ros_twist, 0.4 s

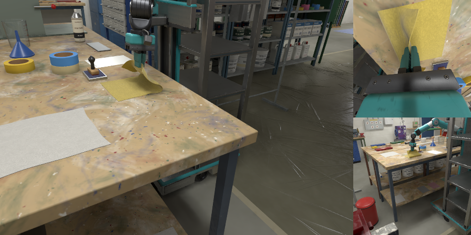R 521 450 974, 12 6 -99, 99 0 12, 2. Camera 881 1287 1245, -47 -74 -48, -85 52 3

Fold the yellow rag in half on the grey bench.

twist: {linear: {x: 0.099, y: -0.002, z: 0.003}, angular: {x: 0.00, y: -0.01, z: 0.00}}
gripper: {position: 0.000}
